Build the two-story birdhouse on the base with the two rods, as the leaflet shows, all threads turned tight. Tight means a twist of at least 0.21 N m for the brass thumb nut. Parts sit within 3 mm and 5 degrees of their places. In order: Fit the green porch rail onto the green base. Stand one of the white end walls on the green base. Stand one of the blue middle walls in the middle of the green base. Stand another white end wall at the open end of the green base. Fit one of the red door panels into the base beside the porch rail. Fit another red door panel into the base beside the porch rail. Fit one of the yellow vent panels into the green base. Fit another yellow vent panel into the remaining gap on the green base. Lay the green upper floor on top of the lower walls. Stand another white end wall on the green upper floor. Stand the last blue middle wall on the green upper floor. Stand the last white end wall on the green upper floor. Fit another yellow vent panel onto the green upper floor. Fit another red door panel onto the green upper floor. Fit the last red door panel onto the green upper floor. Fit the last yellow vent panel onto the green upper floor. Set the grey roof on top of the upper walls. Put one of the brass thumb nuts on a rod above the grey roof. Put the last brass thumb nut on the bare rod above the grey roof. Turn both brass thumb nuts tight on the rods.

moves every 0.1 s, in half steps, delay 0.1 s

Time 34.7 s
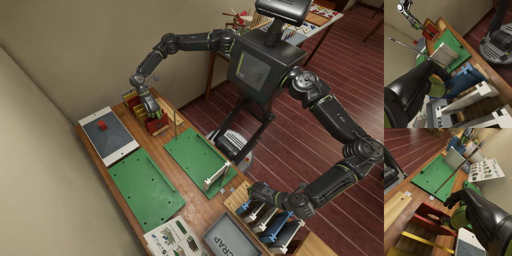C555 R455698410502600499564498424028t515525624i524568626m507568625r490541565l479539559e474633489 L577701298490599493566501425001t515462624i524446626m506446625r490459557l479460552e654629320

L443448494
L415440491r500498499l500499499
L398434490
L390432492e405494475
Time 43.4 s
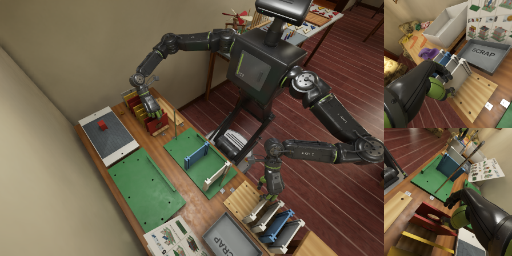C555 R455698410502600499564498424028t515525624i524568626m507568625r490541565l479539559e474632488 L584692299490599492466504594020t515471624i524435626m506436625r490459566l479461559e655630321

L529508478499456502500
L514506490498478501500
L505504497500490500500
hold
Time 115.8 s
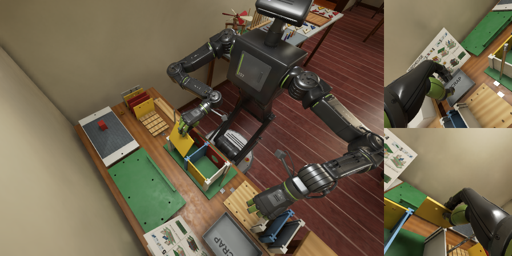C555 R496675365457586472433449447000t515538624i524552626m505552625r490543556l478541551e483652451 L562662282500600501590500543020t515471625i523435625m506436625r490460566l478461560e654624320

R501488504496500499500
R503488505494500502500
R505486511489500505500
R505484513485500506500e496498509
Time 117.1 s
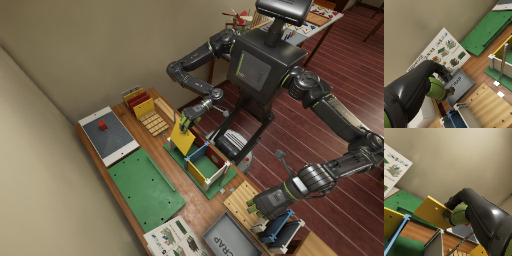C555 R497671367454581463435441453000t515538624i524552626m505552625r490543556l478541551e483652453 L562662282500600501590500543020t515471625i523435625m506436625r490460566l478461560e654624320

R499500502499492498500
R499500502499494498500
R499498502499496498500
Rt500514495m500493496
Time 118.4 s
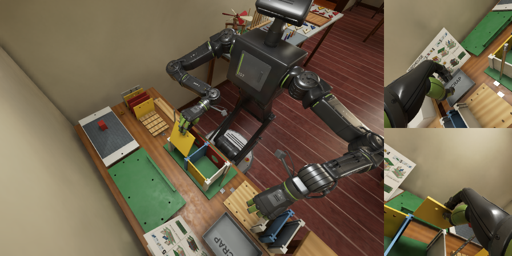C555 R496673365458581460435442450000t514538624i524552626m506553625r490543556l478541551e482653457 L562662282500600501590500543020t515471625i523435625m506436625r490460566l478461560e654624320

R502504506498504499500
R504502507498506499500
R500502508
R496500509500502500500
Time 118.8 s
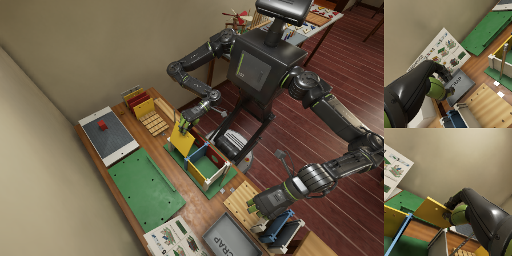C555 R497675366458581460433442454000t514538624i524552626m506553625r490543556l478541551e483655456 L562662282500600501590500543020t515471625i523435625m506436625r490460566l478461560e654624320

R495500505502502501500
R500500500505502503500
R505502497505500505500
R507502496505498505500e500492484
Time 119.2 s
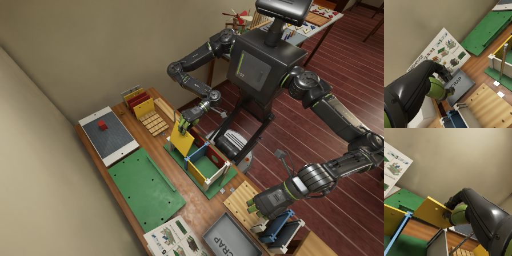C555 R496675366456582462433442453000t514538624i524552626m506553625r490543556l478541551e483655456 L562662282500600501590500543020t515471625i523435625m506436625r490460566l478461560e654624320

R506502498507496502500
R502500501506494500500
R497494497509496496500
R492492494510498489500
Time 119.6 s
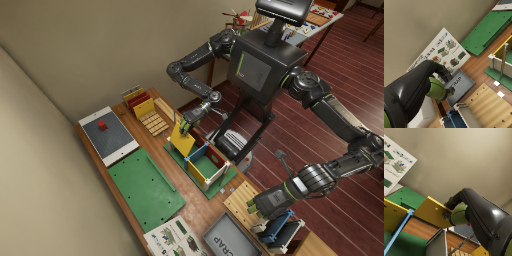C555 R497676366456582465436443449000t514538624i524552626m506553625r490543556l478541551e483653454 L562662282500600501590500543020t515471625i523435625m506436625r490460566l478461560e654624320

R495494495506498492500
hold
hold
hold
R493494496506500492500
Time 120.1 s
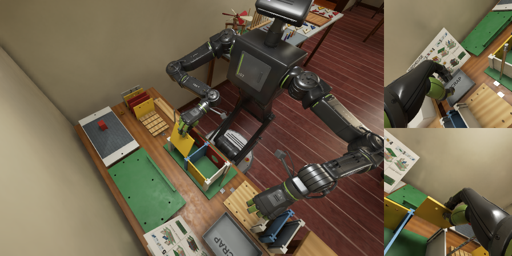C555 R496676364460586468434449445000t514538624i524552626m506553625r490543556l478541551e482652453 L562662282500600501590500543020t515471625i523435625m506436625r490460566l478461560e654624320

R484490488512500484500
R479488483516500481500
R479492483518500481500t501512496i499494498m500493497
R479496483516498481500
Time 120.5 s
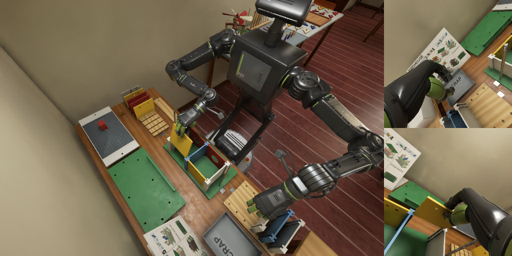C555 R493675362468592476429460442000t514538624i524552626m506553625r490543556l478541551e481650452 L562662282500600501590500543020t515471625i523435625m506436625r490460566l478461560e654624320

R479500485514500482500
R480510487514500484500m499493496e501488487
R482522488513500486500e501492489
R488542493506500492500e505510497
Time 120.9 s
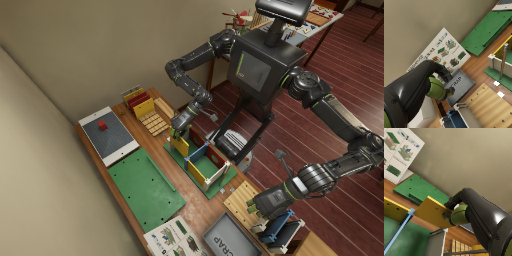C555 R489676358481597487425477438000t515538624i524552626m507553625r490543556l478541551e481647449 L562662282500600501590500543020t515471625i523435625m506436625r490460566l478461560e654624320

R496562499e509526504
R499572502500500500500
R501572504
R501570504
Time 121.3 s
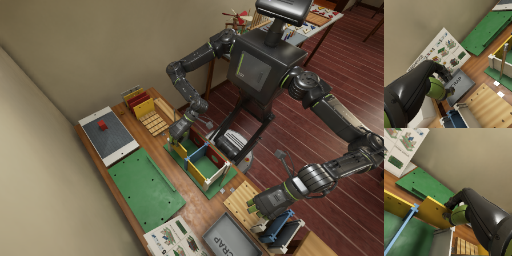C555 R488686357485598490424482437000t515538624i524552626m507553625r490543556l478541551e483651450 L562662282500600501590500543020t515471625i523435625m506436625r490460566l478461560e654624320

R501564502
R501546502
R501528504
R501516504e500502500
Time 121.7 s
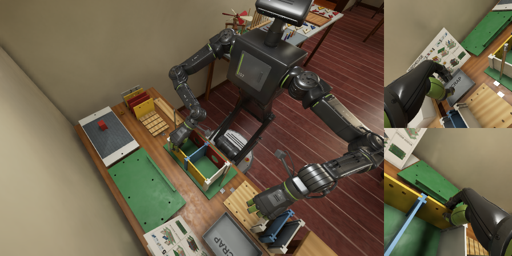C555 R488702357485598490424482437000t515538624i524552626m507553625r490543556l478541551e486657451 L562662282500600501590500543020t515471625i523435625m506436625r490460566l478461560e654624320

R499508502
hold
hold
hold
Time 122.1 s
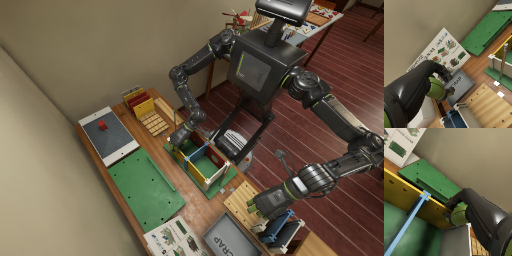C555 R488705357485598490424482437000t515538624i524552626m507553625r490543556l478541551e486658451 L562662282500600501590500543020t515471625i523435625m506436625r490460566l478461560e654624320

Rt500506498i499497499m499497498
R501496502t500501500i500501500m500499500
R501494502t500498500i500502500m500502500
R501490502t500496500i500504500m500504500
R501478504t500492500i500511500m500509500r500499502l500499501
R501466504t500492499i500509499r500498506l501497503
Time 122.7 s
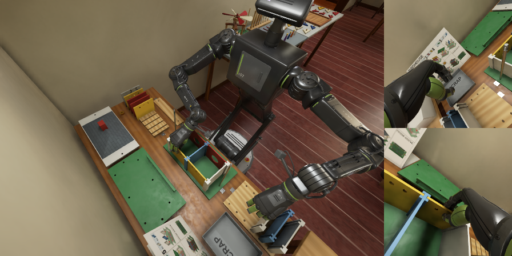C555 R488704357485598490424482437007t515534624i524555626m506556625r490543556l478541551e486658451 L562662282500600501590500543020t515471625i523435625m506436625r490460566l478461560e654624320

R499460502t500496499r500499504l500498505
R497458503499500498500t500501500r500499503
R485460504500498492500r500499505l500500502
R467462507500496484500l500501503
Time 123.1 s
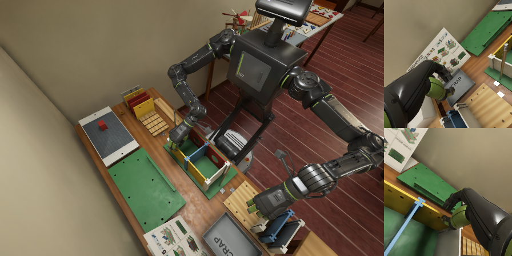C555 R488695357486599490424483437018t515529624i524563625m507563625r490541561l478539556e484655451 L562662282500600501590500543020t515471625i523435625m506436625r490460566l478461560e654624320

R441460511499494471500r500500504
R421458515496492462500l501500502
R425464514497490466500l501500501e478466535
R445474512498490476500e485472521
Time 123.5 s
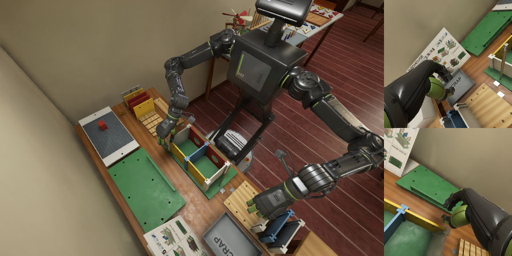C555 R475687359509599489426499433017t515531624i524563625m507563625r490540566l479540558e480649458 L562662282500600501590500543020t515471625i523435625m506436625r490460566l478461560e654624320

R469484508498494486500l500500501
R489492505498498494500
R499496502
hold
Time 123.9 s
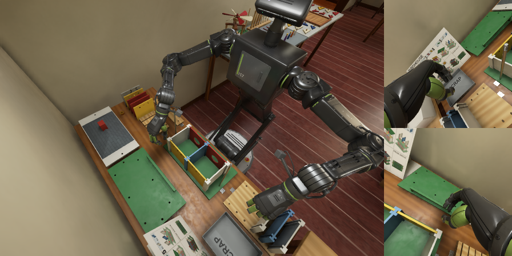C555 R469685360519598488429505430017t515531624i524563625m507563625r490540566l479540559e477645461 L562662282500600501590500543020t515471625i523435625m506436625r490460566l478461560e655624320

hold
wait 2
B500496502
B501485506
B503470513
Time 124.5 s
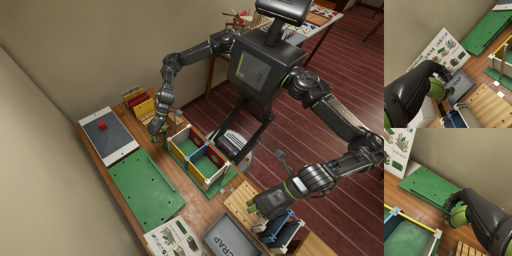C555 R469685360518598488429505430017t515531624i524563625m507563625r490540566l479540559e477645461 L563663282500600501590500544020t515471625i523435625m506436625r490460566l478461560e654624321

B505457519
L489492513498500499500 B505448522
B505446523
B505449522
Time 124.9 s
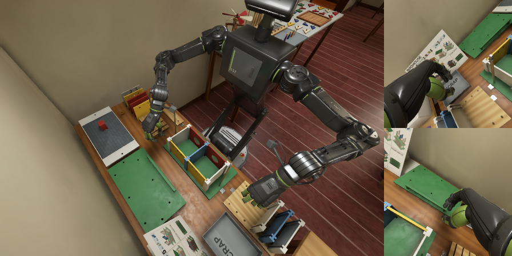C555 R463685364519598489432505427017t515531624i524563625m507563625r490540566l479540559e464645468 L559662291500600501588500547020t515471625i523435625m506436625r490460566l478461560e648624335

L511502495 B505457519
B503470513
B501486506
hold
